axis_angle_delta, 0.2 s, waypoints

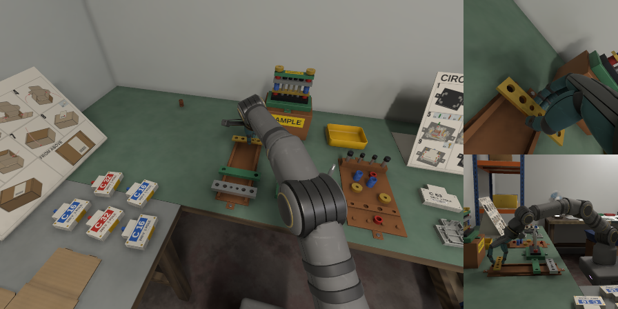R 633 255 840, 0 0 -100, 100 -1 0, 21, tips 13 22 104, 18 55 105, 3 55 105. Base. Camera 21 179 1344, 71 17 -69, 23 -97 0

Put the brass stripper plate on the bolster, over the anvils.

position: -2.5 -2.9 3.7; gripper: 0.6; thumb: 0.2 2.1 -0.7; index: -0.1 -1.4 -0.4; middle: 0.0 -0.8 -0.3
base: 0.0 0.0 0.1
